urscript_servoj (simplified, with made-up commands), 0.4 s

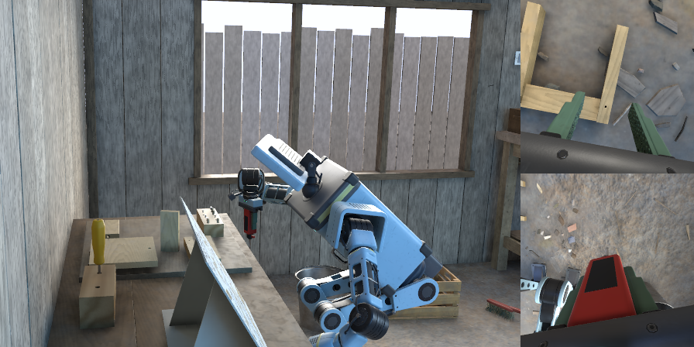R joints 118 61 -47 138 -75 116 -126, 420 -273 638, -2 -2 -100, 40 -92 1, 42. L joints 56 56 -60 92 60 -43 -63, 383 323 141, 0 -27 -96, -100 3 0, 56. Torso joints 23. Base. Camera 939 2243 1405, -21 -96 -21, -98 21 2
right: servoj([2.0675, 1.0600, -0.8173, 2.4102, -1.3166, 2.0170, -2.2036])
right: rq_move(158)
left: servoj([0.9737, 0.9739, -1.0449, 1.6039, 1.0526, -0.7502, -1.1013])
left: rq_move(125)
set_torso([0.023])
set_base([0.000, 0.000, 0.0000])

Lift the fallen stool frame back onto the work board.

right: servoj([2.0520, 1.0560, -0.8046, 2.4130, -1.3208, 2.0232, -2.2011])
right: rq_move(185)
left: servoj([0.9551, 0.9635, -1.0193, 1.5944, 1.0488, -0.7560, -1.1162])
set_torso([0.018])
